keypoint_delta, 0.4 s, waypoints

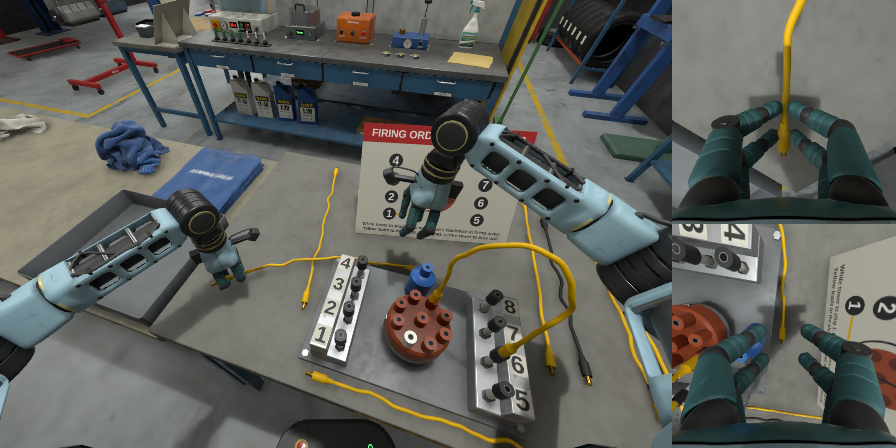R 164 419 367, -11 99 0, 14 1 99, 34, tips 18 -25 131, 19 25 131, -19 25 131, -19 -25 131. L -245 548 316, 2 100 2, 43 1 -90, 3, tips 18 10 129, 19 -9 129, -19 -12 130, -19 12 130. Base. Head 0 49. Camera 591, 0 75 66, 100 0 0

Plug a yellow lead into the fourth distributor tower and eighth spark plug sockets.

R482577510526503505527501496i500499500r500500500 L494502471495500501495501490t500480490i500531480m500534479r500466478 B500500500
